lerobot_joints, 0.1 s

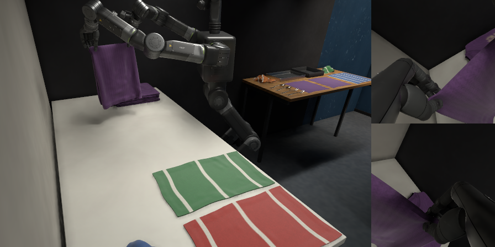R joints 119 4 -90 78 76 -116 108, 504 -20 1214, 7 -7 -100, 71 -70 9, 3, tips 16 29 124, 22 47 125, 2 46 125, -12 47 122, -28 49 109. L joints 97 8 -32 33 69 -92 -40, 651 106 1213, 4 -8 -100, -49 87 -9, 5, tips 15 -29 124, 21 -49 125, 4 -48 126, -12 -47 122, -27 -49 110. Torso joints 320. Base. Camera 321 1452 1442, -10 -89 -45, -99 10 2
{"right_j1.pos": 119.0, "right_j2.pos": 4.3, "right_j3.pos": -90.0, "right_j4.pos": 78.0, "right_j5.pos": 76.2, "right_j6.pos": -115.6, "right_j7.pos": 108.4, "right_grip.pos": 3, "right_thumb_x.pos": 16.1, "right_thumb_y.pos": 29.3, "right_thumb_z.pos": 124.0, "right_index_x.pos": 21.6, "right_index_y.pos": 47.2, "right_index_z.pos": 124.6, "right_middle_x.pos": 2.4, "right_middle_y.pos": 46.5, "right_middle_z.pos": 125.5, "right_ring_x.pos": -12.3, "right_ring_y.pos": 47.3, "right_ring_z.pos": 122.0, "right_little_x.pos": -28.1, "right_little_y.pos": 48.6, "right_little_z.pos": 109.4, "left_j1.pos": 97.2, "left_j2.pos": 8.3, "left_j3.pos": -32.4, "left_j4.pos": 32.7, "left_j5.pos": 69.0, "left_j6.pos": -92.1, "left_j7.pos": -39.8, "left_grip.pos": 5, "left_thumb_x.pos": 14.6, "left_thumb_y.pos": -28.9, "left_thumb_z.pos": 124.1, "left_index_x.pos": 21.5, "left_index_y.pos": -48.9, "left_index_z.pos": 125.2, "left_middle_x.pos": 3.5, "left_middle_y.pos": -48.2, "left_middle_z.pos": 126.2, "left_ring_x.pos": -12.1, "left_ring_y.pos": -47.2, "left_ring_z.pos": 121.8, "left_little_x.pos": -27.1, "left_little_y.pos": -48.9, "left_little_z.pos": 109.6, "t1.pos": 319.8, "forward.pos": 0.0, "left.pos": 0.0, "turn_left.pos": 0.0}

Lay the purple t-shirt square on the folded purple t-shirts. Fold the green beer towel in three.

{"right_j1.pos": 119.0, "right_j2.pos": 4.3, "right_j3.pos": -90.0, "right_j4.pos": 78.0, "right_j5.pos": 76.2, "right_j6.pos": -115.6, "right_j7.pos": 108.3, "right_grip.pos": 0, "right_thumb_x.pos": 19.2, "right_thumb_y.pos": 65.5, "right_thumb_z.pos": 108.1, "right_index_x.pos": 18.0, "right_index_y.pos": 28.1, "right_index_z.pos": 115.2, "right_middle_x.pos": 5.5, "right_middle_y.pos": 37.1, "right_middle_z.pos": 120.2, "right_ring_x.pos": -12.3, "right_ring_y.pos": 47.3, "right_ring_z.pos": 122.0, "right_little_x.pos": -28.1, "right_little_y.pos": 48.6, "right_little_z.pos": 109.4, "left_j1.pos": 97.3, "left_j2.pos": 8.2, "left_j3.pos": -32.4, "left_j4.pos": 32.5, "left_j5.pos": 69.0, "left_j6.pos": -92.0, "left_j7.pos": -39.9, "left_grip.pos": 0, "left_thumb_x.pos": 19.8, "left_thumb_y.pos": -65.6, "left_thumb_z.pos": 108.2, "left_index_x.pos": 18.2, "left_index_y.pos": -28.1, "left_index_z.pos": 114.9, "left_middle_x.pos": 5.1, "left_middle_y.pos": -37.1, "left_middle_z.pos": 119.9, "left_ring_x.pos": -12.1, "left_ring_y.pos": -47.2, "left_ring_z.pos": 121.8, "left_little_x.pos": -27.1, "left_little_y.pos": -48.9, "left_little_z.pos": 109.6, "t1.pos": 319.8, "forward.pos": 0.0, "left.pos": -0.5, "turn_left.pos": 0.0}
